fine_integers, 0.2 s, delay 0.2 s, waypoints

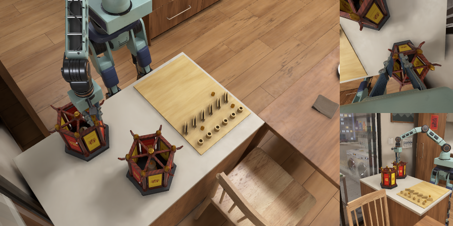R 471 -424 251, 0 0 -100, 1 -100 0, 24. Base. Camera 1043 -599 1190, -37 37 -85, 66 75 4
47080,-42368,25053,31390,122,24,2403,0,0,0

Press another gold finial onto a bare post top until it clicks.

47080,-42368,23453,31409,107,71,2400,2,-22,0
